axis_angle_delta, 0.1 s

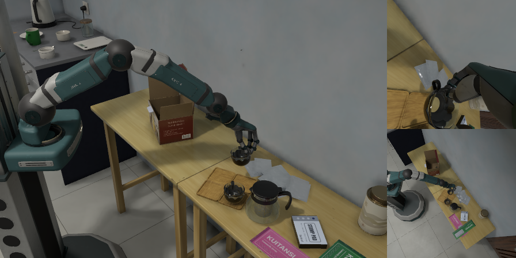R 779 35 133, 13 -29 -95, 90 44 -1, 0, tips 15 42 124, 23 52 124, 5 54 125. Base. Camera 550 -1075 923, 2 85 -53, 100 -3 -1

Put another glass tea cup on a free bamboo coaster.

position: 1.4 -1.2 -3.8; rotation: 0.08 -0.59 -0.80 0.7; gripper: 0.1; thumb: 0.2 2.2 -1.0; index: -0.3 -1.3 -0.6; middle: 0.0 -0.8 -0.4
base: 0.0 0.0 0.0
